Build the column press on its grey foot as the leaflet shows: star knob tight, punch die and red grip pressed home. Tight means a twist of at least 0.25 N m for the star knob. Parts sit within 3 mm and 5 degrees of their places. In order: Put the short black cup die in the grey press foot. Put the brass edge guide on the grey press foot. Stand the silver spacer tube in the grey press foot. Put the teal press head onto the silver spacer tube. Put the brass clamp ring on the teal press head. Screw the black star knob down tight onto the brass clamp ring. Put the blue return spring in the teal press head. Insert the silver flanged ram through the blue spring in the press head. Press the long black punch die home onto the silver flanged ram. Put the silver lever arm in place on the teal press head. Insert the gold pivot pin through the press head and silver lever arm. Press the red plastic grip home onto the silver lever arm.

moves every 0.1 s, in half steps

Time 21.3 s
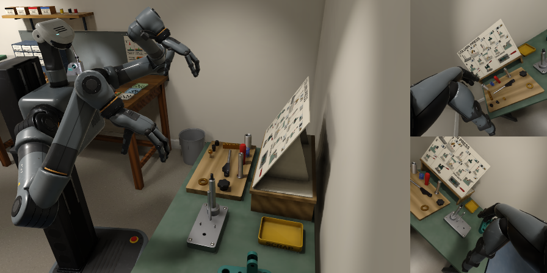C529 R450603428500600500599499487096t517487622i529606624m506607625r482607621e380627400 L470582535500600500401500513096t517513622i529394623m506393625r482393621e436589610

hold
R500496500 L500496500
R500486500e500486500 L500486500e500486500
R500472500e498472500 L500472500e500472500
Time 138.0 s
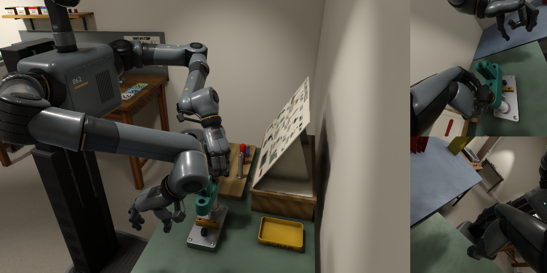C529 R456638393497599514403494523056t517511623i527583625m506583625r487540567e404556385 L497634447500600500468500595028t520474623i526422625m506437623r486457556e484572558

L499500498
Lt496477493
L498498496500498500500t496489497i500509499m500502499
L495498496500486500500t501500500i500500501m500499500
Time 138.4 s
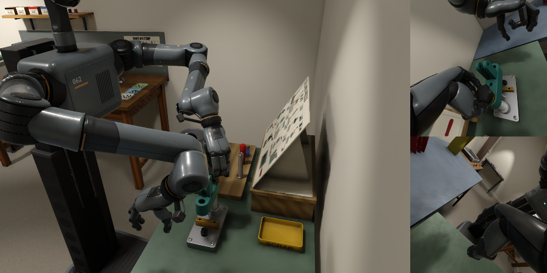C529 R456638393497599514403494523056t517511623i527583625m506583625r487540567e404556385 L497634447500600499467501595028t519474623i526422625m506437623r486457556e484572558

L495498496500484500500t500501500i500499500
L496498497500492500500t500501500i500498500m500498500
L496498497t500501500i500498500m500498500
Lt500502500i500496500m500496500
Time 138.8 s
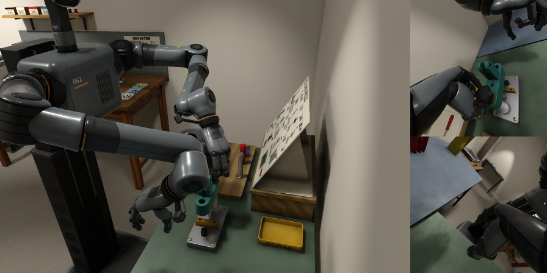C529 R456638393497599514403494523056t517511623i527583625m506583625r487540567e404556385 L497634447500600500459500591034t519478623i527420625m506434623r486457556e484573558

Lt499511500i501492500m500485501r500502504
Lt498513500m500481501r500503506
Lt498509500i500497500m500485501r500502508
Lt499503500i500501499m500496500
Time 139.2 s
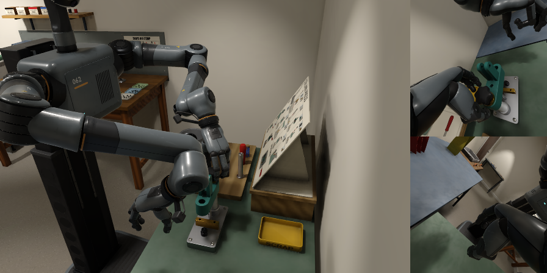C529 R456638393497599514403494523056t517511623i527583625m506583625r487540567e404556385 L497634446500600500460500592058t518489623i527413625m506417624r487460562e484573558

Li500503499m500501500r500500504
Li500504500
hold
L499502503
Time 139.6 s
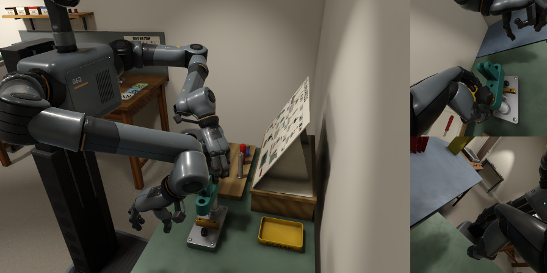C529 R456638393497599514403494523056t517511623i527583625m506583625r487540567e404556385 L497634446500600500460500592055t517489623i527417625m506417624r487460566e484573558

hold
L501502502
hold
hold
R495500487 L498494501
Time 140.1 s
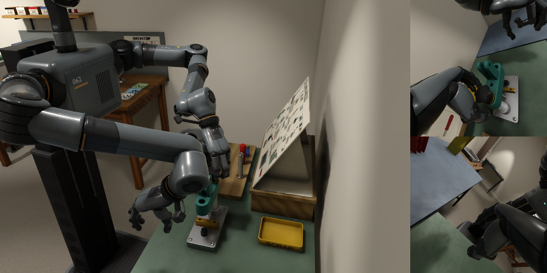C529 R456638393497599514403494523056t517511623i527583625m506583625r487540567e404556385 L497635447500600500460500592055t517489623i527418625m506417624r487460566e484573558

R488500473 L498488501
R481500456 L501478502500498500500
R477500444 L505468504500496500500t499497500i500503500m500502500
R479500452 L511462512501488497500t499495500i500505500m500505500
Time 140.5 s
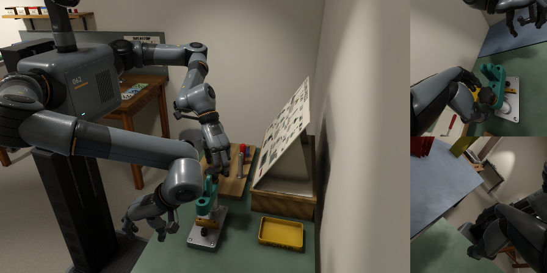C529 R453638386497599514403494523056t517511623i527583625m506583625r487540567e400557383 L497631447500600500459500591055t517489623i527418625m506417624r487460566e484571559

R485500467 L518462520502482495500
R493498483 L526470531501474493500t500496500i500505500m500504500
R499500494 L536478542501468493500t500496500i500504500m500504500
R500500500 L541490551502464492500t500496500
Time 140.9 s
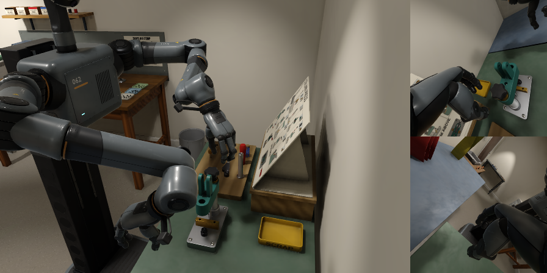C529 R451638379497599514403494523056t517511623i527583625m506583625r487540567e399557382 L503624454505600501442502582043t517483623i526424625m506423624r487460566e483569563

L543498554502462492500t500494500i500504500m500503500e493492529
L542504557503462494500t500499500i500501500m500501500
L540510562503462494500t500495500i500503500m500503500
L540514567504462495500t500501500i500499500m500500501
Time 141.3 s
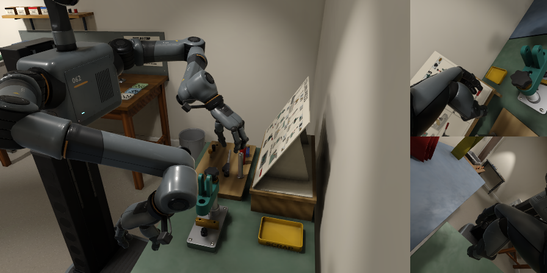C529 R451638379497599514403494523056t517511623i527583625m506583625r487540567e399556382 L512624466509599505422504562036t517479623i526427625m506426624r487460566e482568569

L540516570504462495500
L535520574504462498500m500499500
L533522578505462502500e490494528
Re501498502 L530524581506462503500
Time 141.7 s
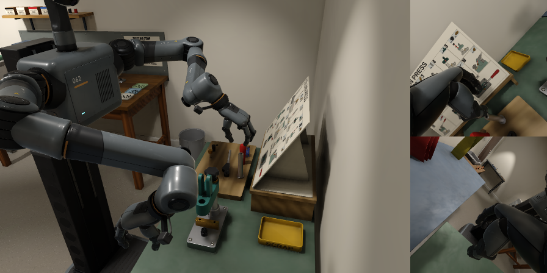C529 R451638379497599514403494523056t517511623i527583625m506583625r487540567e399557382 L520629482508599510407503538037t517480623i526426625m506426624r487460566e479569576

L527526588508462502500
L522530592509464504500
L520534596510464506500
L517536600510464506500
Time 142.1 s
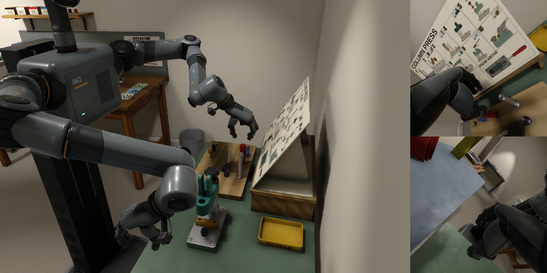C529 R451638379497599514403494523056t517511623i527583625m506583625r487540567e399556383 L525635502501598518401499511037t517480623i526426625m506426624r487460566e476568582

L516540598508464507500
L521544589505466504500e485502524
L524550578501466502500e489504517
L525556559496468497500
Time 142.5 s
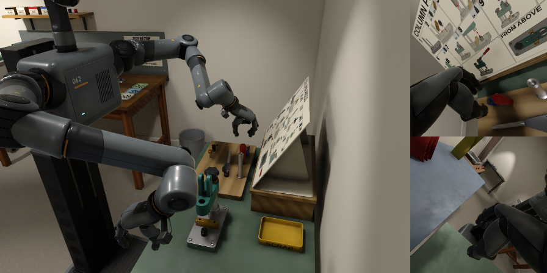C529 R451638379497599514403494523056t517511623i527583625m506583625r487540567e399556383 L529644522492598520401496484037t517480623i526426625m506426624r487460566e473569588

L524560541494470494500
L522554524494476492500
L517548514494482492500
L510534506494490494500
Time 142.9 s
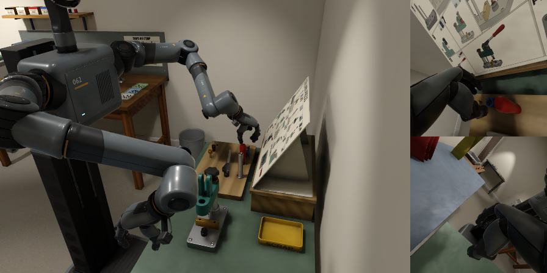C529 R451638379497599514403494523056t517511623i527583625m506583625r487540567e399556383 L534655528493599515405498468037t517480623i526426625m506426624r487460566e473575587

L503522501498494496500
L501510502
hold
L500500500
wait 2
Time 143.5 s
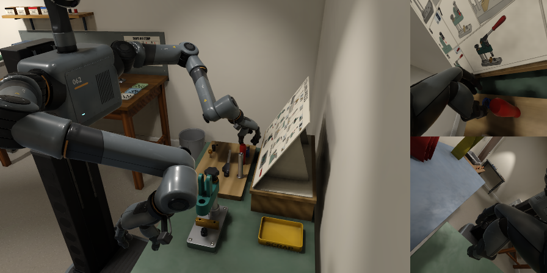C529 R451638379497599514403494523056t517511623i527583625m506583625r487540567e399556383 L535659529495599513407500464037t517480623i526426625m506426624r487460566e473577587

hold
hold
L499498498
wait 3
L500504500
L498510501
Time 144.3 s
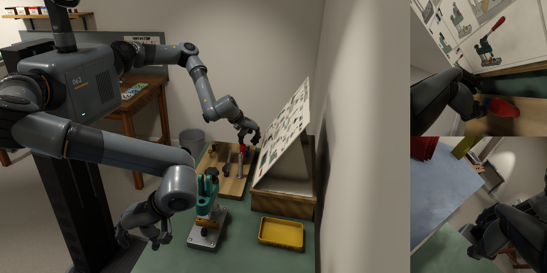C529 R451638379497599514403494523056t517511623i527583625m506583625r487540567e399556383 L535659528495599513407500464037t517480623i526426625m506426624r487460566e473577587

L496518502
L496524502497500499500
L499526503
L500526504t500497500i500503500m500502500
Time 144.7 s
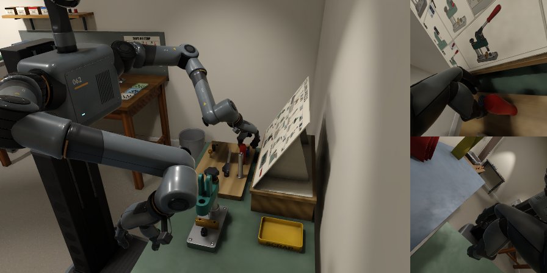C529 R451638379497599514403494523056t517511623i527583625m506583625r487540567e399556383 L534664529495599512407499464037t517480623i526426625m506426624r487460566e473580586

L499520503t500495500i499505500m500505500
L498512501i499505500
Lt500496500i499506500m500505500
Lt500497500i499506500m500505500
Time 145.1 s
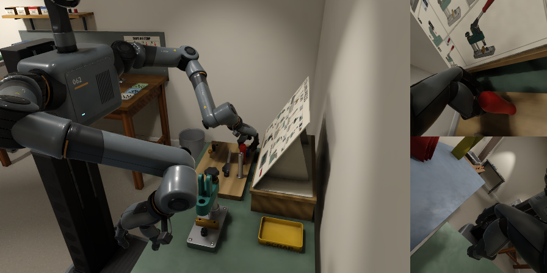C529 R451638379497599514403494523056t517511623i527583625m506583625r487540567e399556383 L534667529495599512407499464027t517475623i525432625m506431624r487460566e473581586

L500500500t500497500i499506500m500505500
Lt500496500i499506500m500505500
Li499506500m500505500
Lt501500500i500502499m500501500
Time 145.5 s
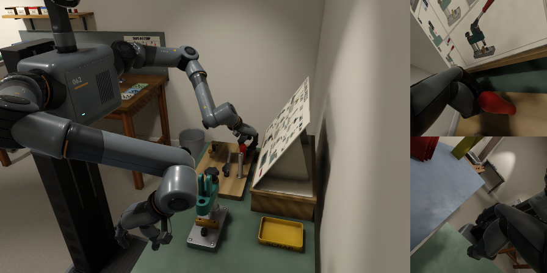C529 R451638379497599514403494523056t517511623i527583625m506583625r487540567e399556383 L534667529495599512407500464020t517473624i525438625m506436625r487460566e473581586

Lt501496499i500503499m500501499
Lt501491497i500504498m500502498r500500497
Lt501488497i500505498m500503498
L500496500t501490498r500500497
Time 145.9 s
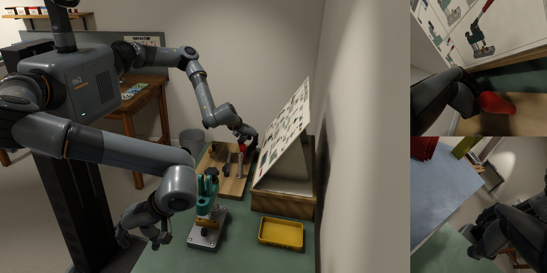C529 R451638379497599514403494523056t517511623i527583625m506583625r487540567e399556383 L534667529495599512407499464018t517472623i525438625m506437624r487460564e473581586

L498488501t501490498i500506498m500504499r500500497
L493472499503502501500r500500497e502480504
L484454495505506502500r500500497e501472506
L470436491510512501500e500464509
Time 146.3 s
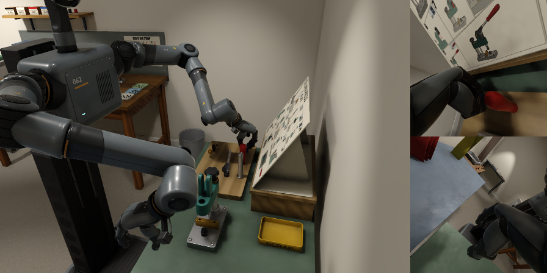C529 R451638379497599514403494523056t517511623i527583625m506583625r487540567e399556383 L532661529495599514406500466018t517472623i525438624m506437624r487460561e473577587

L453424484515516503500r500499497
L442416477519520506500
L436414469522522507500
L434418458521524505500r500499499
